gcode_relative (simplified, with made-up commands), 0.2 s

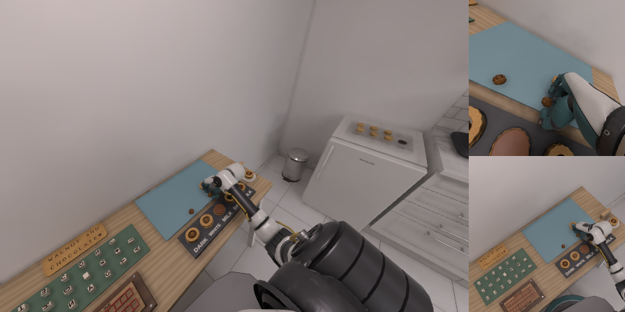R 494 -266 7, -4 24 -97, 98 17 0, 22, tips 16 21 107, 17 73 107, 7 44 73, -10 40 65, -21 39 58. Base. Camera 62 -59 661, 58 -49 -65, -64 -77 1

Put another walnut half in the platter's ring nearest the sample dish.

G91 G1 X0.0 Y0.0 Z0.0 A0.0 B0.0 C0.0 S20.8
M100 (thumb) 0.4 0.4 0.4
M100 (index) 0.4 -1.1 0.9
M100 (ring) -0.1 0.0 1.0
